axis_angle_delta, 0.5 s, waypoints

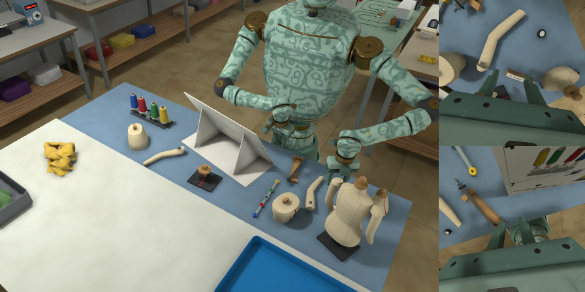R 281 26 133, -17 0 -99, -14 -99 2, 29. L 374 321 133, 0 0 -100, -58 82 0, 53. Base. Camera 1400 462 1135, -62 -42 -66, -56 83 0

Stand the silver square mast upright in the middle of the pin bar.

right position: 1.0 9.5 -3.6; rotation: 0.19 0.27 0.94 6.7
left position: 0.1 0.0 -0.1; rotation: 0.61 -0.78 -0.13 0.2
base: 0.0 0.0 0.0
